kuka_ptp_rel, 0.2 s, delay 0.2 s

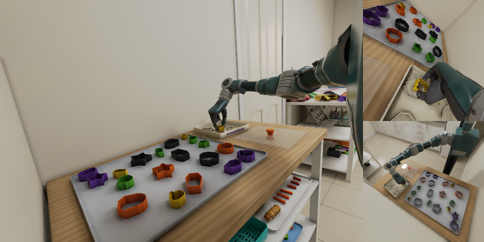R joints 64 58 -49 46 104 -91 -85, 564 -457 907, -1 0 -100, 35 94 0, 15, tips 15 26 124, 15 67 125, 6 45 63, -10 42 56, -22 42 51. Torso joints 666. Base. Camera 128 314 1147, 65 -73 -21, -75 -65 -12

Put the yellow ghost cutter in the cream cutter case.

PTP_REL {A1 -0.41, A2 -0.17, A3 0.07, A4 -0.27, A5 -0.01, A6 0.31, A7 -0.37}
GRIP(0.2)
